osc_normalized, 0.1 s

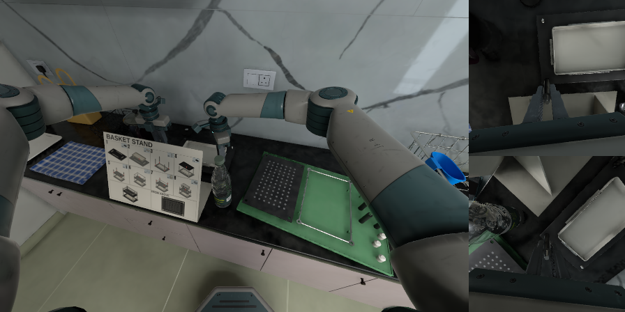R 658 59 977, 0 0 -100, 94 34 0, 17. L 734 339 976, 0 0 -100, -18 -98 0, 17. Base. Head 0 46. Camera 138 1 1530, 69 0 -72, 0 -100 0

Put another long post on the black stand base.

[0.002, 0.001, -0.006, 0.000, 0.000, 0.000, 0.99, 0.000, 0.000, 0.000, 0.000, 0.000, 0.000, 1.00, 0.000, 0.000, 0.000, 0.000, 0.000]
